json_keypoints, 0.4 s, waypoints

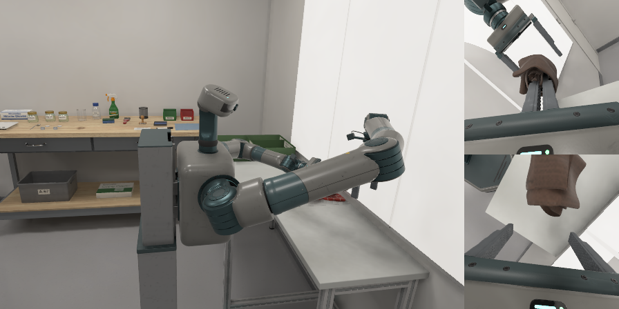R 650 -32 1052, 1 0 -100, 89 45 1, 124. L 598 74 1050, 45 -89 4, -73 -39 -56, 5. Base. Camera -87 -1003 1536, 21 93 -31, 98 -21 4
{"right": {"points": [649.2, -31.6, 1172.0, 585.9, -63.8, 1051.5, 714.5, 0.4, 1052.6]}, "left": {"points": [544.6, 181.0, 1045.3, 589.0, 68.8, 1042.7, 607.4, 78.6, 1056.8]}, "base": [0.0, 0.0, 0.000]}

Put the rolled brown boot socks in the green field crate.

{"right": {"points": [634.1, -1.7, 1164.8, 571.0, -33.9, 1044.2, 699.6, 30.5, 1045.4]}, "left": {"points": [544.8, 181.7, 1045.0, 589.2, 69.8, 1048.9, 607.1, 78.8, 1050.4]}, "base": [0.0, -0.1, 0.000]}
